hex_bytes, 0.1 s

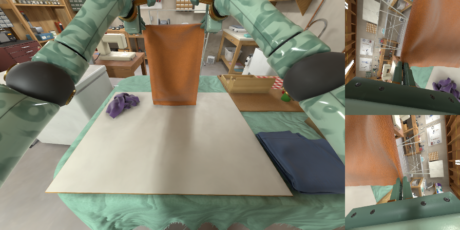R 132 49 635, -14 38 91, -1 -92 39, 5. L -130 54 635, 14 40 91, 0 92 -40, 5. Base. Head 0 42. Camera 1300, 0 67 74, 100 0 0

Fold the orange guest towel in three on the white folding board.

8097907ED83E7FE80AFFF7FF8717EF7CF8007FAEF7800800800800800
